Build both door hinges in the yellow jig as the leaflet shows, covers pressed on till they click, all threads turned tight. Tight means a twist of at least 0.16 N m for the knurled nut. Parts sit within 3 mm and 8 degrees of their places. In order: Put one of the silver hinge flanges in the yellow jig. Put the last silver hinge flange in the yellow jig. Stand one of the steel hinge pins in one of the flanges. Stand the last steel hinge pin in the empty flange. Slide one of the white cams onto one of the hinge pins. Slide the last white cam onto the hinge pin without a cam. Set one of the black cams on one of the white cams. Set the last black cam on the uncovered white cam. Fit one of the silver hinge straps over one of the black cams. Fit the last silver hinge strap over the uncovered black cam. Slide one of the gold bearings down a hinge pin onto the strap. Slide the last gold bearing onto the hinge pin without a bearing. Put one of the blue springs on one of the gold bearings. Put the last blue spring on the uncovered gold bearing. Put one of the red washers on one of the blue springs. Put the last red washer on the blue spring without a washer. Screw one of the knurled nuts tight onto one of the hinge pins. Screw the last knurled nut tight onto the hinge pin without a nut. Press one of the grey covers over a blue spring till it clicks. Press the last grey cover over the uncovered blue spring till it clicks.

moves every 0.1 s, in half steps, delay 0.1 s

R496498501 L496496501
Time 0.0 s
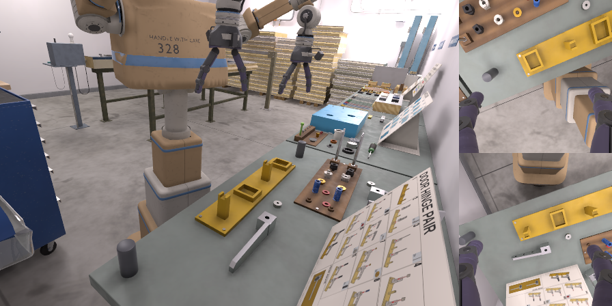C524 R499533417500600500583500556126t500426646i500574647e444455426 L566540477500600500417500445126t500575646i500426647e572455529

B501501496
R494498502 B503503486
B505506473
B508508460
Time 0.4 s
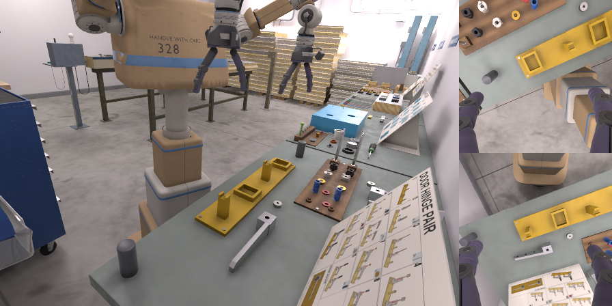C524 R498533416500600500585500553126t500426646i500574647e443455426 L566540474500600499415500447126t500575646i500426647e573455527

B512511447
B514513436
B515515429
B516515425
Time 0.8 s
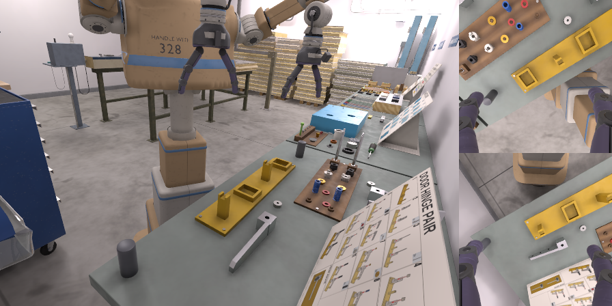C524 R490533407500600500592500539126t500426646i500574647e438455427 L566540453500600500408500461126t500575646i500426647e580456507

B517515423
B517515423
L496498501 B516515427
B515514433
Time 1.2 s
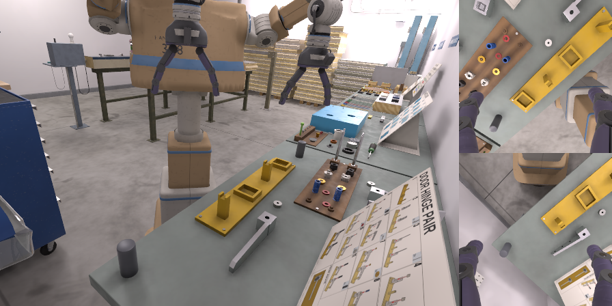C524 R476533398500600500598500518126t500426646i500574647e429455428 L561540426500600500402500482126t500575646i500426647e586455476

B513512441
B510510451
B507508465
B504505478
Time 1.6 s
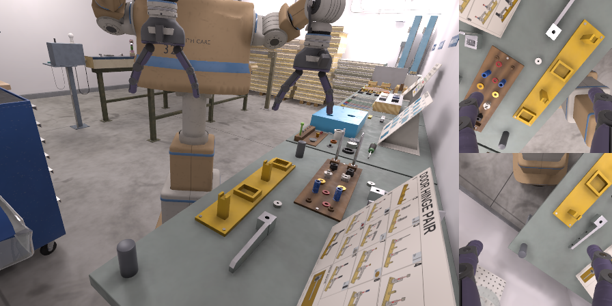C524 R465533393500600500600500502126t500426646i500574647e423455431 L553541408500600500400500499126t500575646i500426647e586455451

hold
hold
hold
hold
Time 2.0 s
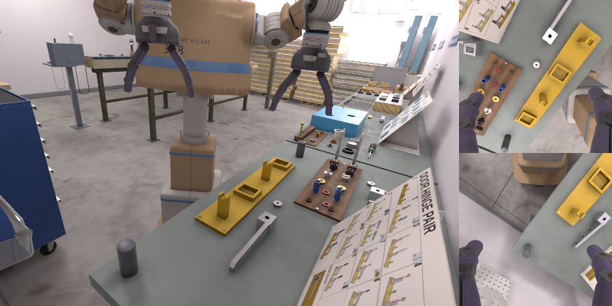C524 R463533393500600500600500499126t500426646i500574647e422455432 L552540405500600500400500501126t500575646i500426647e586455445

hold
R497504503e505516496 L499504503e502518493
R497518503e506536492 L497516503e510548486
R497534505e507556487 L497534503e513574481
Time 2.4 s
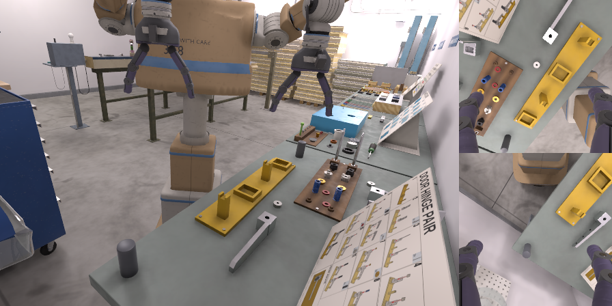C524 R463534393500600500600500499126t500426646i500574647e422456431 L552541405500600500400500501126t500575646i500426647e586457445

R497548503e504568486 L499548503e511582482
R497550503e505568488 L497550503e505570488
R495546506e505558494 L497544503e500554494
R495544506e506552498 L497540503e499548496
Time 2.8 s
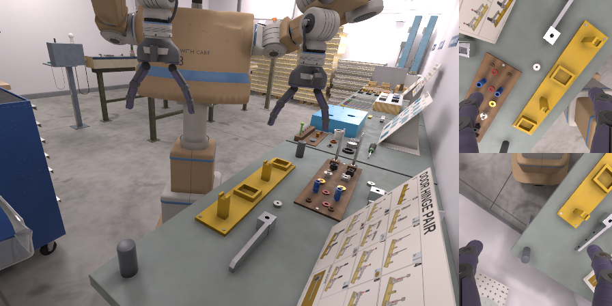C524 R463544393500600500600500499126t500426646i500574647e422468429 L552552405500600500400500501126t500575646i500426647e589472442

R497538505e506548500 L497538503e497544497
R497528505e510540505 L497528503e496538499
hold
hold
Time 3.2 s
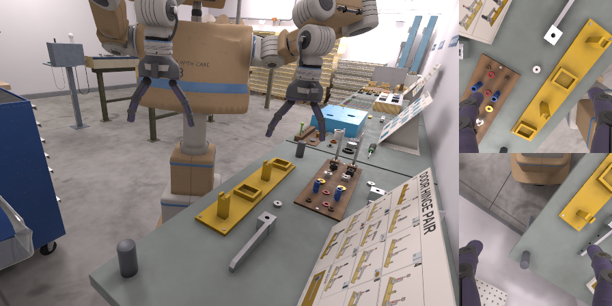C524 R463551393500600500600500499126t500426646i500574647e422478429 L552559405500600500400500501126t500575646i500426647e589481442

hold
hold
R497500503
R495500504t500505500i500494500 L501498502500498500500t500495500i500506500
R477496507t500512500i500488500 L513502500500488500500t500488500i500512500
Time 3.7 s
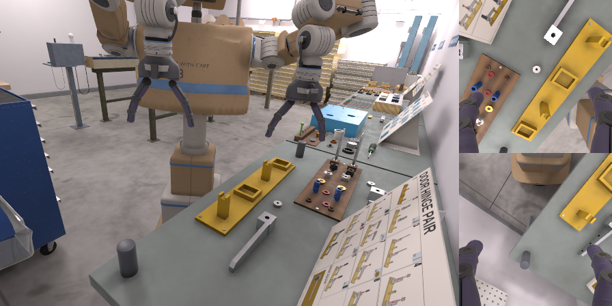C524 R463551393500600500600500499126t500426646i500574647e423478429 L552559405500600500400500501126t500575646i500426647e589481442

R456494512e450482495 L528508495500474500500t500488500i500512500e506496511
R431492515500504500500t500510499i500490499e427468500 L541514491500456500500t500490500i500511500e507488515
R414490521500506500500t500507500i500489500e413458511 L551516488499440498500t500493500i500511500e507488517
R395486525500506500500t500506500i500489500e400452523 L555518489499428498500t500495500i500511500e512502513
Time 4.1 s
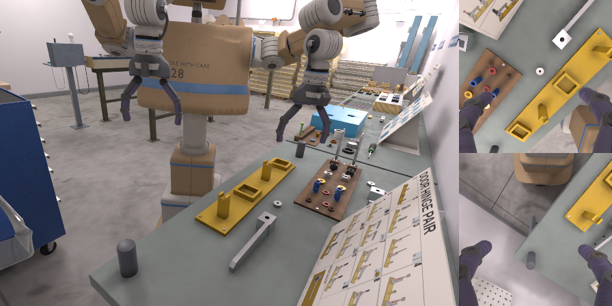C524 R455551394500600500600500498107t500438646i500561647e413474428 L557561404499600500401499483106t500562646i500439647e590480444

R379484528500506500500t500505500i500488500e393456532 L557518488499422498500t500495500i500511500e515516508
R371484529502508499500t500506500i500489500e389472535 L553516489500420500500t500494500i500511500e516522503
R367486530502510499500t500507500i500488500e390486537 L551516490499418498500t500493500i500511500e513522502
R372486528503508501500t500508500i500488500 L549514491499420498500t500492500i500504500e511520501
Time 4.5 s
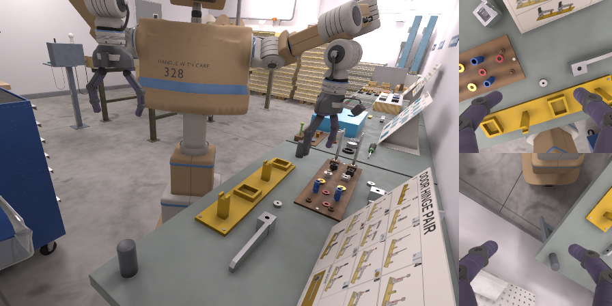C524 R432548399500600499600500493086t500445646i500548647e389466435 L569565401499600501425500434087t500555646i500452647e594483447

R383486527503506501500t500508500i500488500 L548514491499420498500t500492500i500505500e510520499
R398486522501506502500t500508500i500495500 L548516491499420498500t500492500e508518498
R418490518501504502500t500508500i500495500 L545514490499422498500t500503500i500502500
R439492513t500508500 L545514490499422498500t500497500i500512499
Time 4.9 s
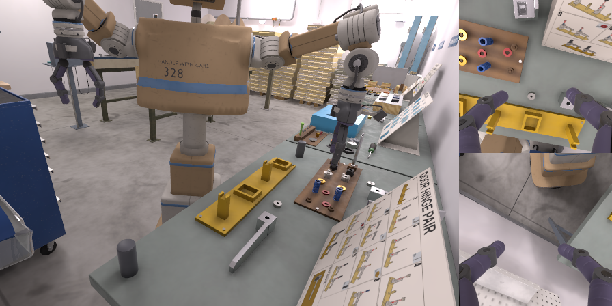C524 R408545404501600499599499488064t500455646i500535647e369465444 L580569398499600500474500403070t500545646i500458647e596487448

R457494510t500500499 L547514489499420498500t500498500i500501500
R477496507t500506499i500488498 L547516489499420498500
Rt500505500i500499500 L549518491499420498500t500500499i500497500
Rt500505500i500501500 L551518490499418498500t500497500i500497500
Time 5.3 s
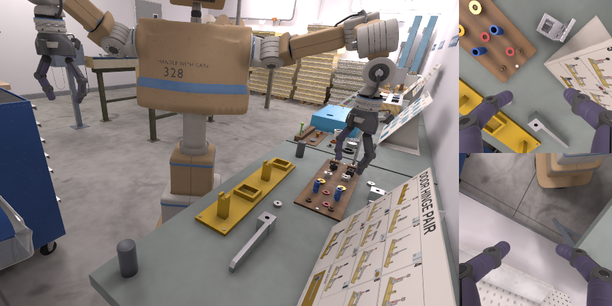C524 R398545406501600500599499487055t500460646i500532647e363466448 L590573396499600500531501405064t500543646i500463647e597491447

Rt500503501 L551520490499420498500t500498500
L555524489499420498500
L557528488499424498500t500499500
Ri500501500 L551530488499438498500
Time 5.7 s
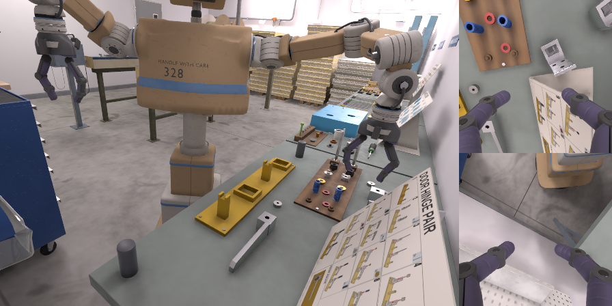C524 R398545406500600500599500487049t500466646i500532647e363465448 L603579393499600501583501444064t500541646i500460647e596497443

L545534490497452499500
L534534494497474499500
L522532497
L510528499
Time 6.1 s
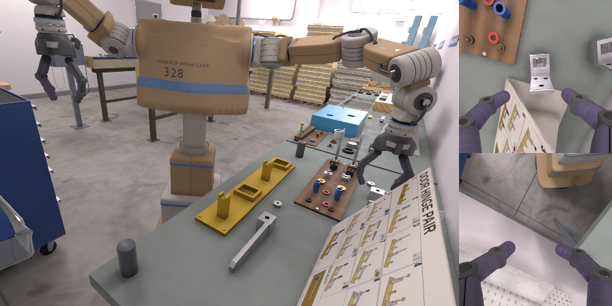C524 R398545406500600500599500487050t500466646i500533647e363465448 L611586390499600500595501470064t500541646i500460647e594502440

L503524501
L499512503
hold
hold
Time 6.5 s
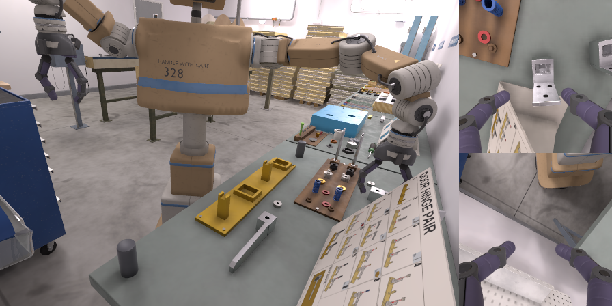C524 R398545406500600500599500487050t500466646i500533647e363465448 L613591390499600500595501470064t500541646i500460647e594505438

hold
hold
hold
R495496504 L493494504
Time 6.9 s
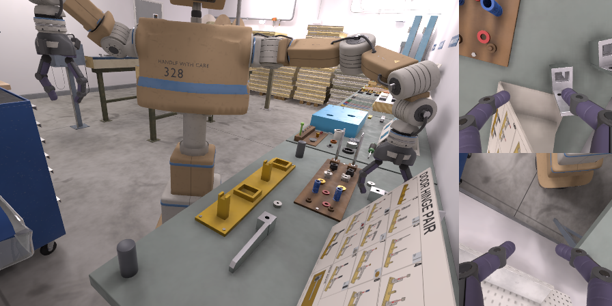C524 R398545406500600500599500487050t500466646i500533647e363465448 L613591390500600500595500470064t500541646i500460647e594505438

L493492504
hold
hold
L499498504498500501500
